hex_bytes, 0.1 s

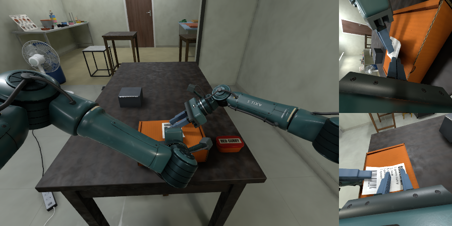R 15 373 444, -82 57 -6, -7 0 100, 27. L 6 366 368, -7 47 88, 5 88 -46, 0. Base. Head -3 36. Camera 469, 0 58 81, 100 0 0

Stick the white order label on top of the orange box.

800800800800800800BF9800800800800800800FFF800800800800800
